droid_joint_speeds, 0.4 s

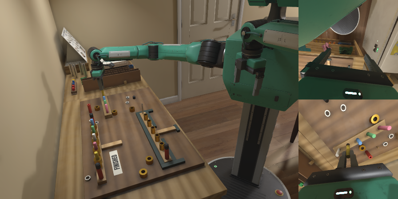R joints 122 106 -109 79 -100 99 -150, 319 -824 138, 1 0 -100, 83 56 1, 13. L joints 113 8 -76 129 119 -88 82, 247 -38 294, -1 0 -100, 67 74 -1, 110. Torso joints 623. Base. Camera 1042 103 678, -68 -54 -50, -58 81 -8

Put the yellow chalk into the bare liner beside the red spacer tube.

[-0.16, -0.05, 0.44, 0.48, 0.13, 0.36, 0.29, 0.92, 0.00, 0.00, 0.00, 0.00, 0.00, 0.00, 0.00, 0.00, 0.001, 0.000, 0.000, 0.000]
